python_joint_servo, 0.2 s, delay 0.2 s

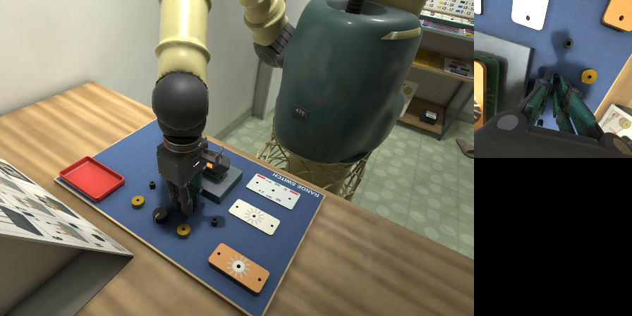R joints 142 4 34 103 -31 -50 126, 690 38 834, 0 0 -100, 98 20 0, 12. Torso joints 409. Camera 927 346 1291, -59 -47 -65, -68 73 10
arm.servo_j([2.481, 0.066, 0.602, 1.796, -0.533, -0.877, 2.193])
arm.gripper.move(0.012)
torso.move(0.409)

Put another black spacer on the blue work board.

arm.servo_j([2.479, 0.064, 0.600, 1.798, -0.532, -0.871, 2.193])
arm.gripper.move(0.026)
